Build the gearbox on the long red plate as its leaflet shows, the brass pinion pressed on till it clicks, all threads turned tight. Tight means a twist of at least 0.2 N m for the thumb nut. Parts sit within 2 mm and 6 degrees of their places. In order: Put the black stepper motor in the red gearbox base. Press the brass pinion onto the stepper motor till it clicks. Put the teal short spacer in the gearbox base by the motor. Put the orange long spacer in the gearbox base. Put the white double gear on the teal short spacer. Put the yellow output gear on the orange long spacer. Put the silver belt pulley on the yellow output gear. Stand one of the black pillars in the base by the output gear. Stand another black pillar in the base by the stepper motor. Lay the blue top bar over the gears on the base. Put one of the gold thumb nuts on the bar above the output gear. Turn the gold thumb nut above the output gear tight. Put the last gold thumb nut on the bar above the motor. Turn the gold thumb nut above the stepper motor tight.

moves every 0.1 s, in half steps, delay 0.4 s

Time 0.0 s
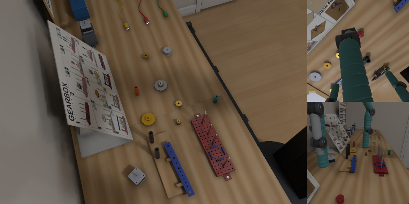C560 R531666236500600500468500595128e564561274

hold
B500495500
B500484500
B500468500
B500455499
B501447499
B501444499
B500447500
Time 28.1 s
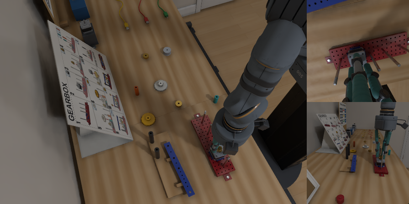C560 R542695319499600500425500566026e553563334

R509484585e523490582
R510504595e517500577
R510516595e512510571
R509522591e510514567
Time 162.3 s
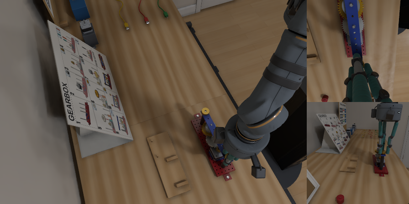C560 R546686309500600500573500568024e568571344

R500502498500586500500
R500502498500560500510
R500502498500530500500
hold
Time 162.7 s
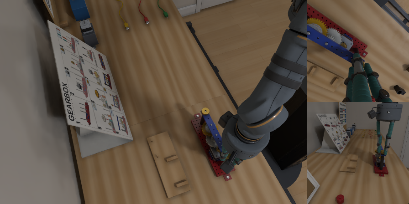C560 R546686309500600500600500493024e570574346

hold
R500502500500500500500
hold
R500498502500492500500
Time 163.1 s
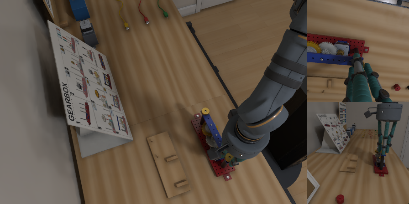C560 R546686309500600500594500465025e570574346

R500498500500454500500
R498500500500416500500
R500502500500398500500e496496498
R500500500500394500500
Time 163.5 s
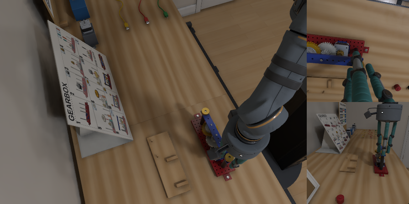C560 R546686309500600500594500467035e570574346

R502498500500394500500
R500500500500396500500
R498502500500396500500
R500500500500394500500
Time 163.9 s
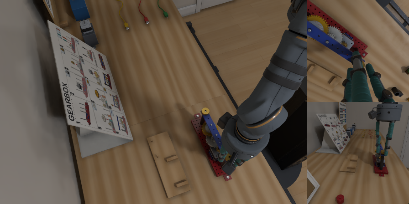C560 R546686309500600500593500537035e569573345

R500498500500394500500
R500500500500394500500e498498498
R500502500500396500500
R500500500500396500500
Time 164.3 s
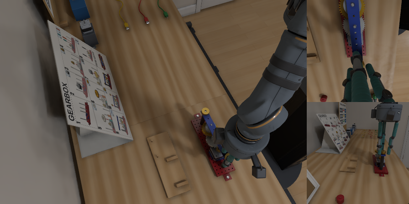C560 R546686308500600500538500593035e567570344

R500500500500394500500
R500500500500394500500
R500500500500396500500
R500500500500396500500
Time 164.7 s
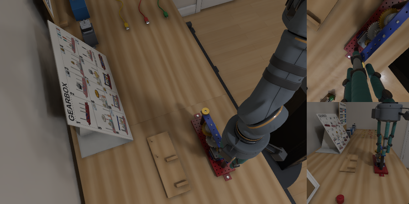C560 R546686309500600499460500591035e566569343

R500500500500394500500e498500498
R500500500500394500500
R500500500500394500500
R500500500500396502500
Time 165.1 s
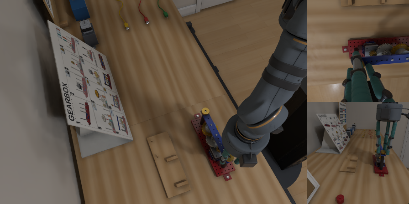C560 R546686309500600499410500544035e565568342

R500500500500396502500
R500500500500394500500
R500500500500394500500
R498500500500396500500e498498500
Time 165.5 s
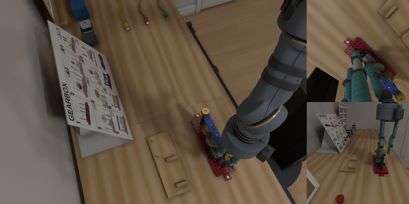C560 R546686309500600499410500456035e564567341

R500500500500396502500
R500498500500394502500
R500500500502394500500
R500502500502402500500
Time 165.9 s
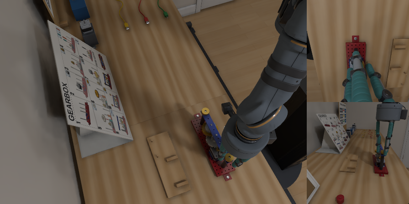C560 R546686308501600499469499405035e563566340

R500500498500440500500
R500498500500480500500
hold
R500500500
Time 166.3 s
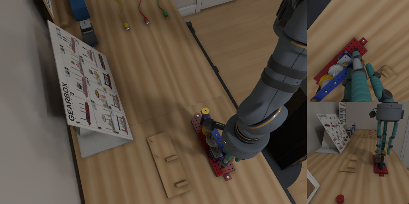C560 R546686308500600500538500407035e563565339

R500502500500500500465
hold
hold
hold
hold
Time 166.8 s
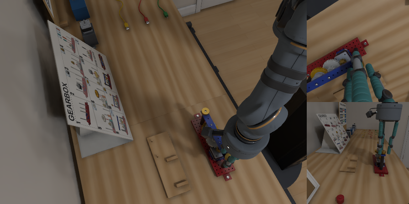C560 R546686308500600500554500416035e562564338

hold
R500498498500508500500
R500500498500546500500
R500500498500588500500e508506508
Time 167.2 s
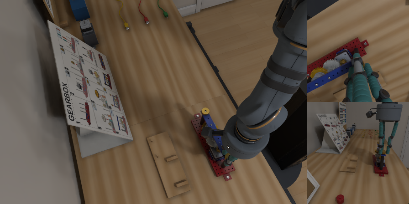C560 R546686309500600500554500416024e562565338

R500500498500606500500
R500500500500608500500
R500500500500608500500
R500500498500610500500
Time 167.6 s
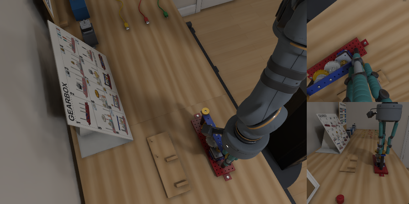C560 R546686309500600500540500408024e562565338

R500500498500610500500
R500500498500610500500
R500500498500610500500e506508506
R500500498500608500500
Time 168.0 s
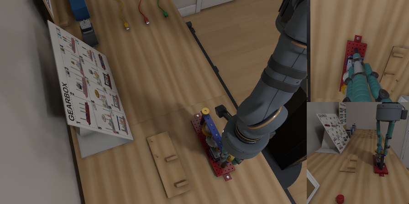C560 R546686309500600500452500413024e563566340

R500500500500608500500
R500500498500610500500
R500500498500610500500e508506508
R500500498500610500500
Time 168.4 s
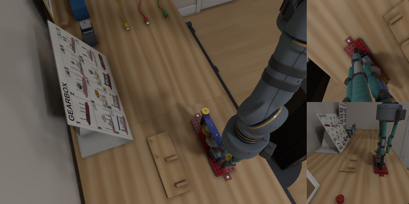C560 R546686309500600500405500468024e564567340

R500500500498608500500
R500500500498608500500
R500500500500610498500
R500500498500610498500e508512508
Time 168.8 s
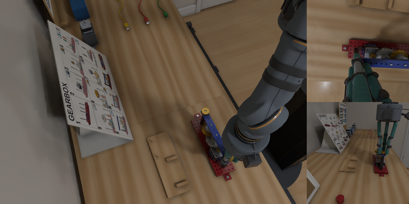C560 R546686309500600500412500548024e565568342

R500500498500610500500
R500500500498610500500
R500500500500608500500
R500500500500608500500
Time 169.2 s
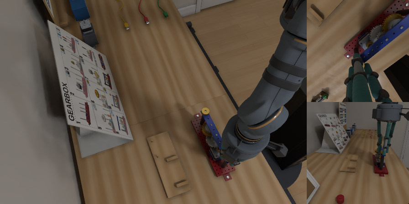C560 R546686309500600500487500599024e567570343

R500500498500610500500
R500500498500610500500
R500500498500610500500e511510509
R500500500500606500500
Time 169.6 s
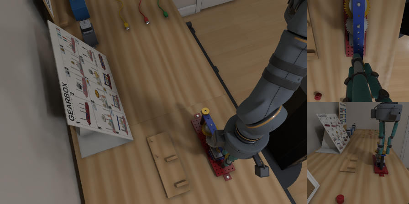C560 R546686309501600500556500583024e568571344

R500500500500584500500
R500500500500558500511
R500500498500532500500
hold
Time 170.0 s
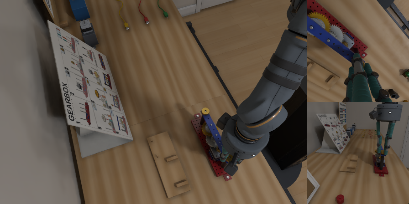C560 R546686309500600499600500503024e570574346

hold
R500500502500492500500
R500500502500456500500
R500500500500416500500
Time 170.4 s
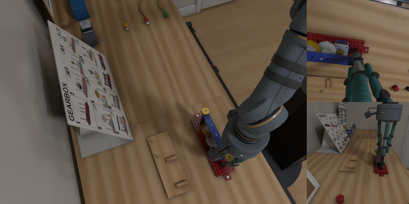C560 R546686308500600499594500467031e570574346

R500502500500398500500
R500502500500396500500e494498496
R500500500500396500500
R500498500500394500500
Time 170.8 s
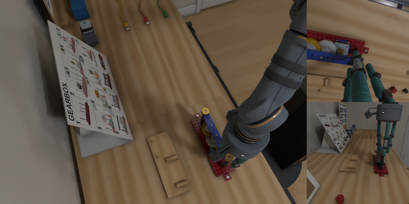C560 R546686309500600499598500480035e570574346

R500498500500394500500
R500500500500396500500
R500500500500396502500
R500500500500396502500e498496496
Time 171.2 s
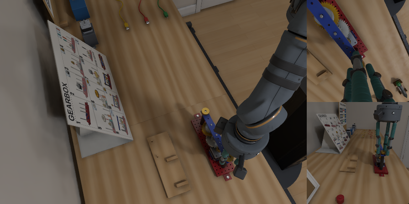C560 R546687309500600499584500555035e568572345

R500500500500396500500
R500500500500396500500
R500500500500396500500
R500500500500396500500
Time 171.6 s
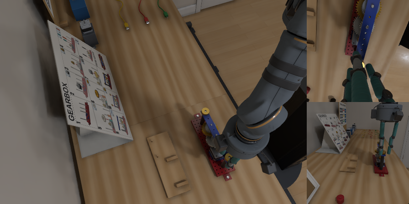C560 R546686308500600499509501600035e567570343

R500500500500396500500e496496498
R500500500500396500500
R500500500500396500500
R500500500500396500500
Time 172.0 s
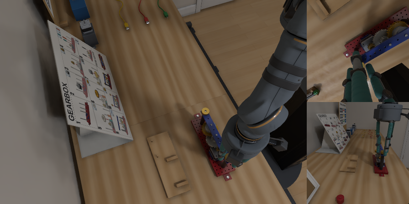C560 R546686308500600499443501582035e566569342

R500500500502396502500
R500500500500396502500
R500500500500396500500e496500496
R498500500500394500500
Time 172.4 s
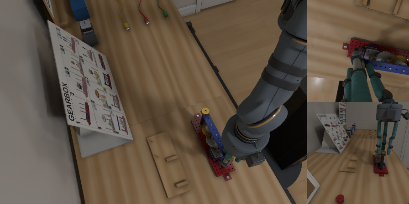C560 R546686308500600499401501516035e565567341

R500500500500394500500
R500500500500396502500
R500500500500396502500
R500500500500396500500e498502498
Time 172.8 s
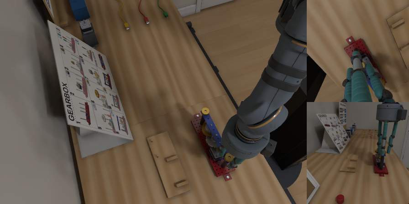C560 R546686308500600499419500441035e564566340

R500500500500396500500
R500500500500404502500
R500500500500440502500
R500500500
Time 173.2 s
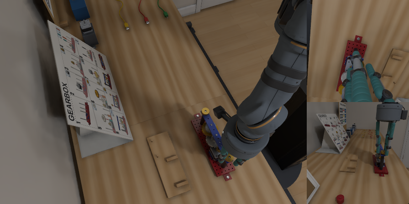C560 R546686308500600499486499401035e563565339

R500500500500498500500
hold
hold
R500500500500500500465
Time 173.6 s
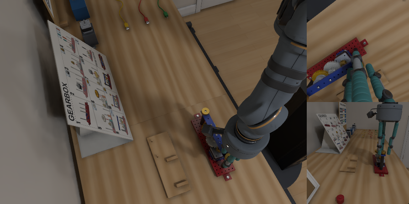C560 R546686308500600499550499413035e563565339

hold
hold
hold
hold
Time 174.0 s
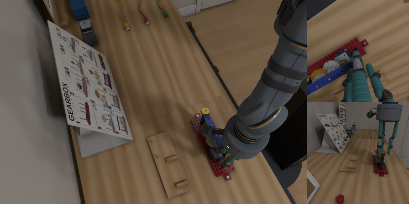C560 R546686308500600499551499414035e563565339

hold
R500500500500508500500
R500500500500544500500
R500500500500584498500
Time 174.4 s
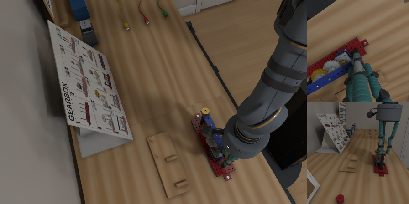C560 R546686309500600499551499414025e563565339

R500500498500602498500
R500500498500606498500
R500500498500606498500e505506510
R500500498500606500500
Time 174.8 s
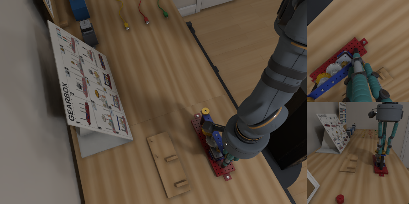C560 R546686309500600499529499404025e563565339

R500500498500606500500
R500500498500606498500
R500500498500606498500
R500500498500606500500
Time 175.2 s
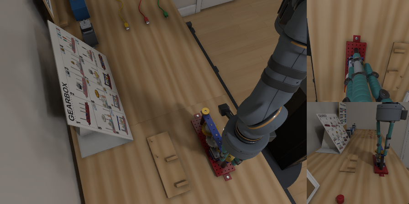C560 R546687309500600500451500413025e563566340

R500500498500606500500e508506508
R500500498500606500500
R500500498498606500500
R500500498498606500500
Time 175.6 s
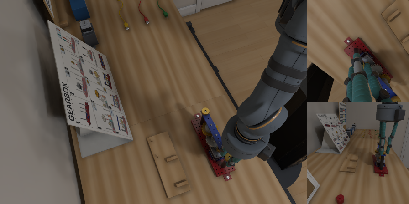C560 R546687309500600500401500485025e564567340

R500500498500606500500
R500500498500606500500e509508511
R500500498498606500500
R500500500498608500500
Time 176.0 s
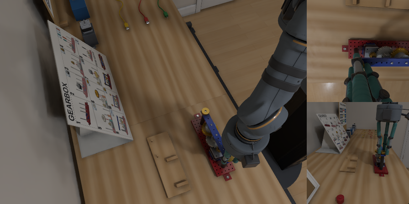C560 R546687309500600500415500553025e565568341

R500500500500608500500
R500500498500608500500
R500500500500608500500
R500500500500606500500e510510509
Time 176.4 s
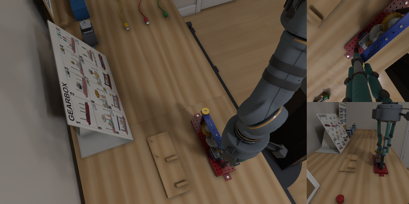C560 R546686309500600499489501599025e566570343

R500500500500594500500
R500500498500574500500
R500500498498552500500
R500500500498540500500
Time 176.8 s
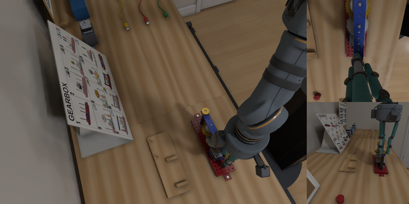C560 R546686309500600500555500584026e567571344

R500500500500534500500
R500500498500530500500
R500500498500518500500
hold
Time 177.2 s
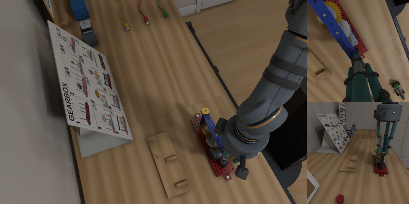C560 R546686309500600499588500547026e568572345

hold
R500500500500512500500
R500500500500524500500
R500500500500520500500
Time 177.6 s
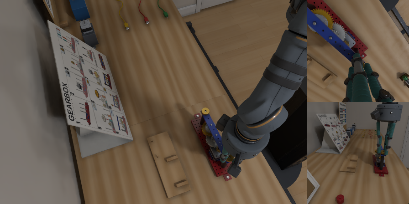C560 R546686309500600500595500531024e569573345

hold
hold
R500500498500502500511
hold
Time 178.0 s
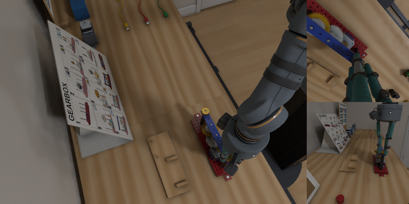C560 R546686309500600500598500521024e569573345

hold
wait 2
R500500500
hold
hold
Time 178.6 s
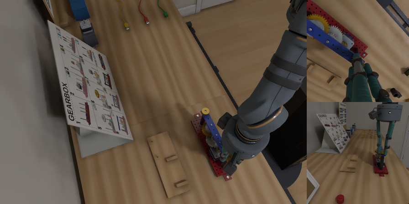C560 R546686309500600500598500520025e569573345

R500496500
R500480500
R500460500500500500509
R500442500
R500428500500500498519
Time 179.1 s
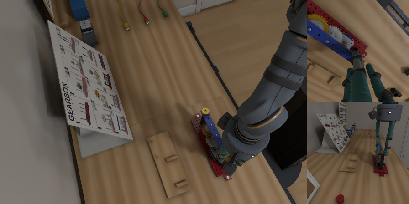C560 R546686308500600500598500520035e569573345

R500424500
R500426500500500500512
R500436500
R500452500
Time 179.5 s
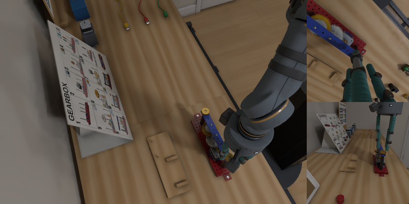C560 R546676308500600499598500519046e571566349

R498474500
R500492498
hold
hold
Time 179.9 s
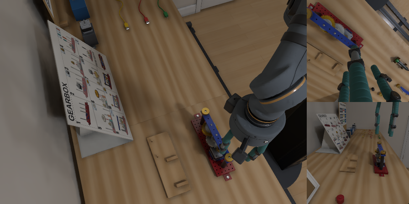C560 R546662308500600498598500520062e573560353

hold
hold
hold
hold
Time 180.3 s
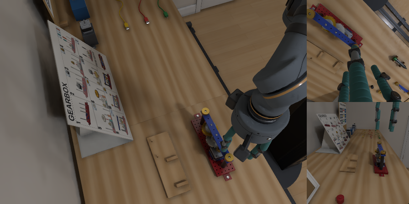C560 R546659308500600499598500520062e573559354

hold
hold
hold
hold
